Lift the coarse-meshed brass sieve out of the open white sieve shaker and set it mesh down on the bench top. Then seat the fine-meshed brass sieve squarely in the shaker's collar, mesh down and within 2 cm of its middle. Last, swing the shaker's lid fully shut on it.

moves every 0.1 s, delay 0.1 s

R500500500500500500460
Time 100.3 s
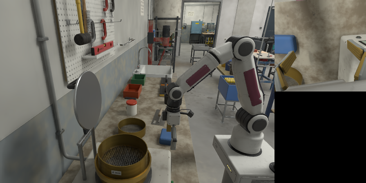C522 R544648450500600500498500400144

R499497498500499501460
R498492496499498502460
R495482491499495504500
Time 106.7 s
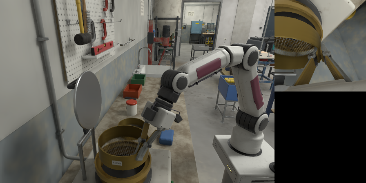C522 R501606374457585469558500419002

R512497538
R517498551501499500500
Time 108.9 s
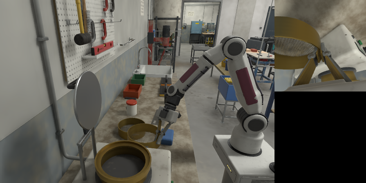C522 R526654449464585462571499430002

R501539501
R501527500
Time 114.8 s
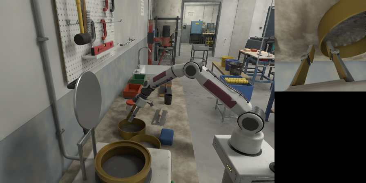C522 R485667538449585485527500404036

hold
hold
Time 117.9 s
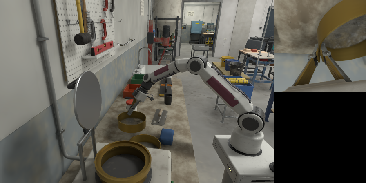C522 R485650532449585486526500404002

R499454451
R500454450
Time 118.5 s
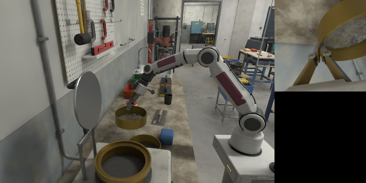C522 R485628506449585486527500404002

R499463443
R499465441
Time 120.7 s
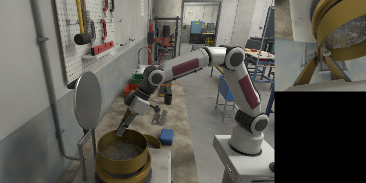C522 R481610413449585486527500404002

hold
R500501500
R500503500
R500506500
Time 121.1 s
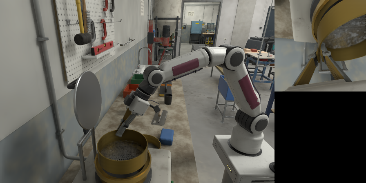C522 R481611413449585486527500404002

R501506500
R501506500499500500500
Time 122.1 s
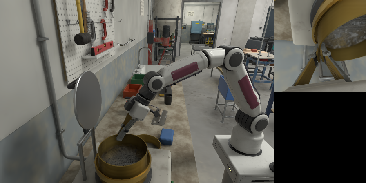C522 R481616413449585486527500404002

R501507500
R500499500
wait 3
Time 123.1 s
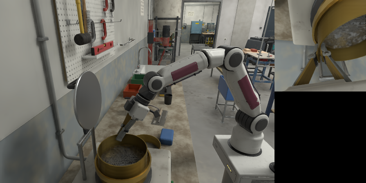C522 R481616413449585486527501404002

hold
hold
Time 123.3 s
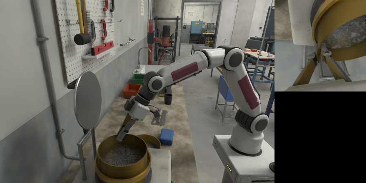C522 R481616413449585486527501404025

hold
R500498500
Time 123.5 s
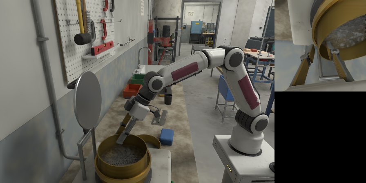C522 R481616413449585486527500404036

R500493500
R500483501
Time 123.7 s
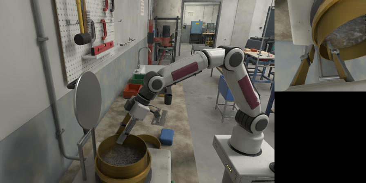C522 R481616413449585486527500404036

R500468501
R499455503500499501464
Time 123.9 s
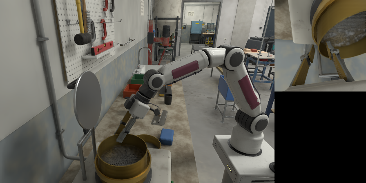C522 R481612413449585486527500404036

R498444508498497505500
R497439516496495508500
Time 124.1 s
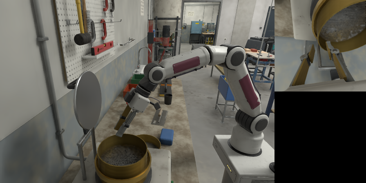C522 R481602414448584485528500404036

R496437525494494511500
R494438531493493513500
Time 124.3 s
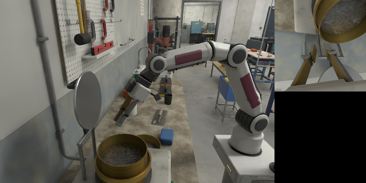C522 R480592417443580481531499405000

R492438534492492514500
R490439534492490516500
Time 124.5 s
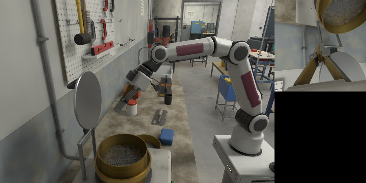C522 R479581423438574474536498407000

R487441531491489517500
R484445527490489518500
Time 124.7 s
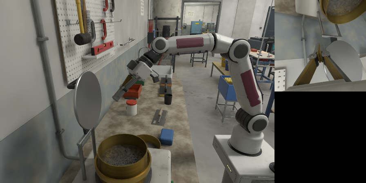C522 R477570429433567467542497409000

R481453522490489519500
R478461516490489520500
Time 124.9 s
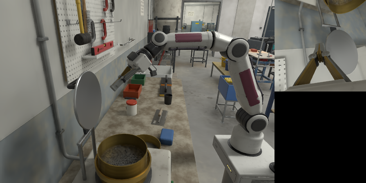C522 R474562433429557458548496413000

R476472509490489520500
R474481503490489519500
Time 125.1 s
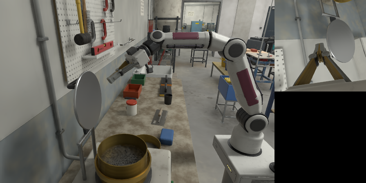C522 R470556435426546451554497416000

R475490497492491516500
R476498491494493512500
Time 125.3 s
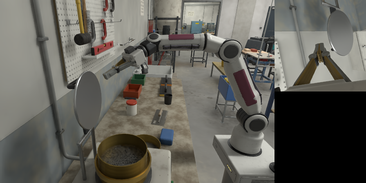C522 R466554435425536444560499420000

R477504483496496507500
R477508478
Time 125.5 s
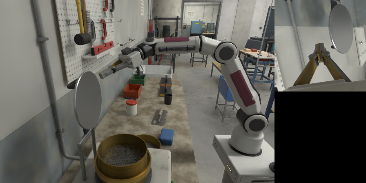C522 R462554433425530441562500422000

R477510475
R479510476
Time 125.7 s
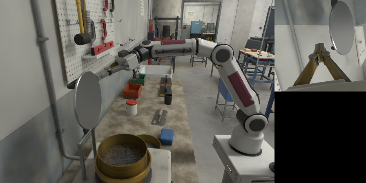C522 R458555429426530440563500422000

R483509480
R489507485
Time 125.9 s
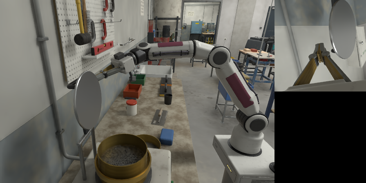C522 R455557425426529440563500422000

R493504492
hold
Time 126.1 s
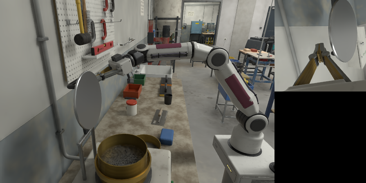C522 R453558423425529440562500422000

hold
hold
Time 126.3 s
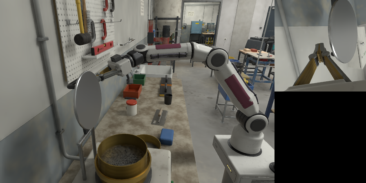C522 R453558423425529440562500422000

R503500499
R507500497501500499500
R514500493
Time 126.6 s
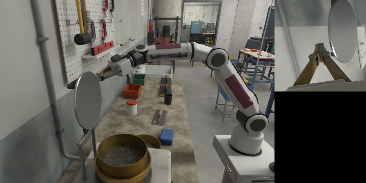C522 R454558422425529440562500422000

R520501490502500498500
R527501489503500497500
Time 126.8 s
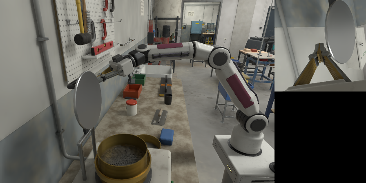C522 R456558421425530441562500422000

R533503487504499495500
R541506485505499493500
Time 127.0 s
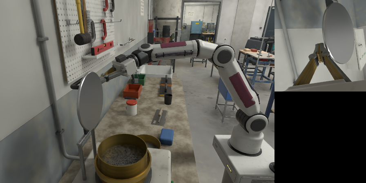C522 R461559420426534442562500421000

R548511482506499492500
R553518480506499491500
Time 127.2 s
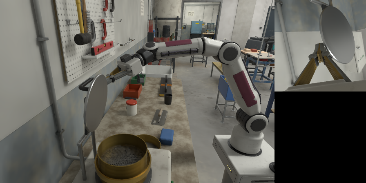C522 R468560419427538443562501421000

R554525479507499490500
R552533482507499490500
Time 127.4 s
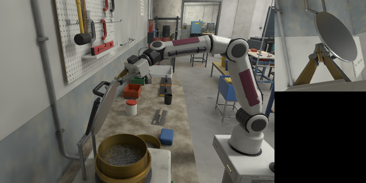C522 R477564415429544444562500422000

R548539485507500490500
R542546486507500490500
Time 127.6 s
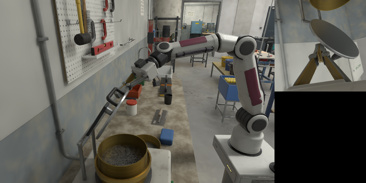C522 R485570413432550446562500422000

R536551488508500490500
R529555490508499489500
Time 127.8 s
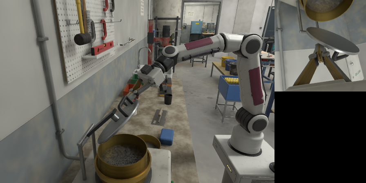C522 R492578410435556449562500421000

R522557493508499489500
R514553496507500490500
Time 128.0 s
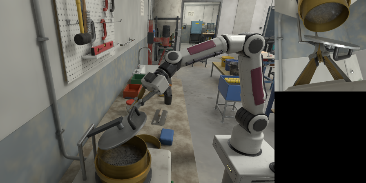C522 R496588409439562451562500422000

R508548498507500492500
R503539499505500494500
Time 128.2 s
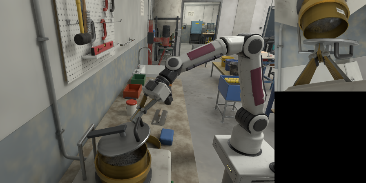C522 R498596408442567454562500422000

R500530500504500495500
R499520500
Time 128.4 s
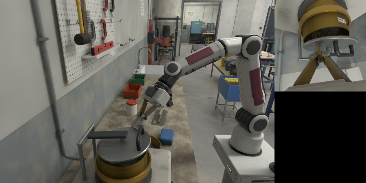C522 R498602408444569455562500422000

R500512500502500498500
R500507500
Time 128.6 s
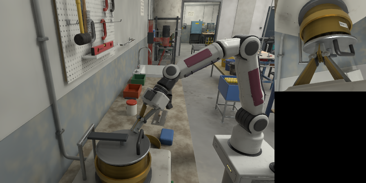C522 R498605408445571456562500422000

R500505500
R500504500
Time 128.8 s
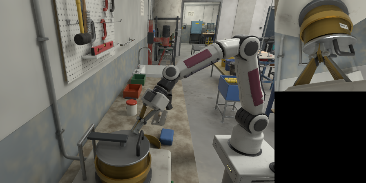C522 R498605408445571457562500422000

R500504500500500499500
R500504500
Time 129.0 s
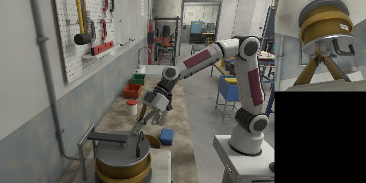C522 R498606408445571457562500422000

R500504500
R500505500
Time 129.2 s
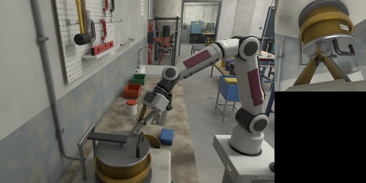C522 R498606408445571456562500422000

R500507500
hold
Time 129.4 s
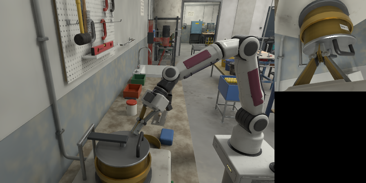C522 R498606408445571456562500422000

R499508500
R499509500
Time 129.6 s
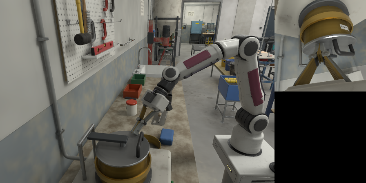C522 R498606408445571456562500422000

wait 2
R501504501
R502498503
R506486506
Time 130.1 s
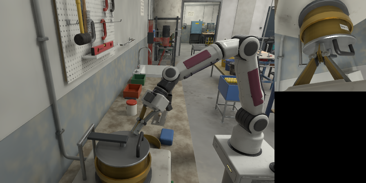C522 R498606408445571456562500422000

R511472510501500499540
R520460516501500500540
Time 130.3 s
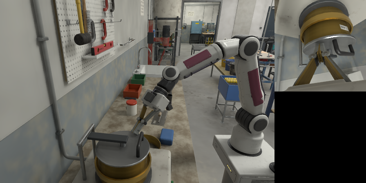C522 R499604409445571456562500422000

R528460523501500499540
R533467527500500500540
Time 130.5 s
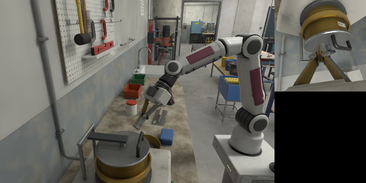C522 R502597412445572457562500422000

R532477526500500499540
R526486520500500500540
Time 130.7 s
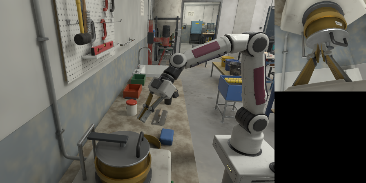C522 R508591417445572457562500422031

R518492514500500499540
R509496507500499500540
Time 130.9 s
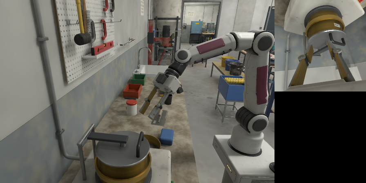C522 R513589420445572457562500422067

R503498503500499500520
hold
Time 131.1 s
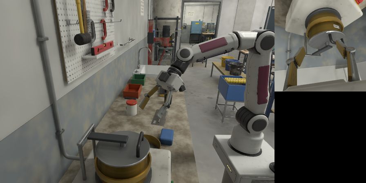C522 R514588422446572456562500422098

hold
R500500500
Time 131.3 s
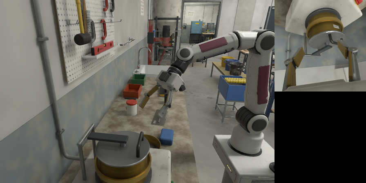C522 R514588422446572456563500422100

hold
hold
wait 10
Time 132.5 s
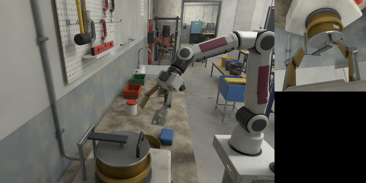C522 R514588422446572456563500422100

done
